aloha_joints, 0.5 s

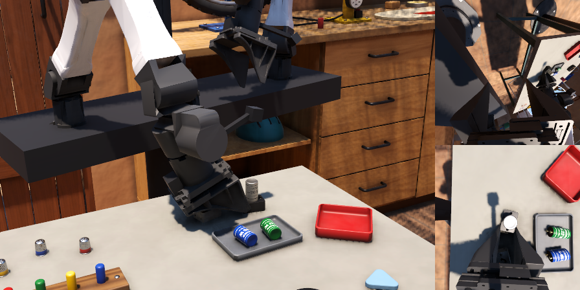R joints 2 39 104 30 67 109, 481 -180 16, 11 39 -91, 96 -27 0, 28. L joints 61 -18 137 29 90 -37, 221 68 138, 26 -46 -85, 95 -6 32, 75. Camera 1123 -700 428, -75 56 -35, 60 80 -3
[1.058, -0.311, 2.393, 0.507, 1.570, -0.648, 1.00, 0.037, 0.681, 1.808, 0.519, 1.171, 1.907, 0.37]

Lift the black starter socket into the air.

[0.941, -0.227, 2.305, 0.507, 1.416, -0.681, 1.00, 0.037, 0.671, 1.777, 0.630, 1.161, 1.888, 0.23]
